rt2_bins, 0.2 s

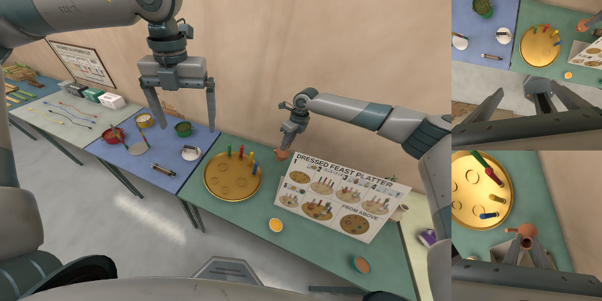R 681 -240 185, 1 0 -100, 65 -76 0, 29. L 455 147 471, 0 0 -100, 0 -100 0, 128. Base. Camera 135 7 739, 66 7 -75, 10 -99 0

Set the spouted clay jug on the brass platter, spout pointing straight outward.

0 123 162 147 128 128 101 218 128 128 128 128 128 128 0 128 128 128
